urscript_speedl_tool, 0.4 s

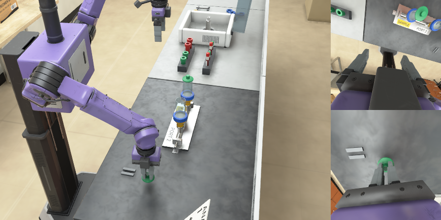R -79 967 858, 0 100 0, 99 0 -13, 15. L -33 666 1382, 0 100 0, -14 0 -99, 94. Base. Camera 1016, -1 62 79, 100 2 0

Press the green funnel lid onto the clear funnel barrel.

speedl(in_tool([0.162, 0.057, -0.172, -0.01, 0.00, -0.05]), a=5) # right
rq_move(228) # right
speedl(in_tool([0.000, 0.000, 0.000, 0.00, 0.00, 0.00]), a=5) # left
rq_move(0) # left
set_base([0.000, 0.000, 0.000])
